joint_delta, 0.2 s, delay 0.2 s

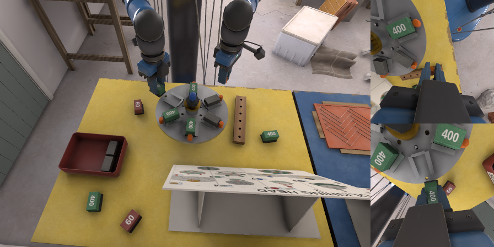R joints -5 -11 119 0 -109 -35, 360 -192 117, 0 -1 -100, 64 -77 0, 26. L joints -31 -1 112 0 -111 -105, 373 41 128, 0 0 -100, -70 72 0, 14. Torso joints 773. Base. Camera 866 -205 645, -54 12 -84, 20 98 1

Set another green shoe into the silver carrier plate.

R482491493500517475475 L500500501500500500486 B500500500
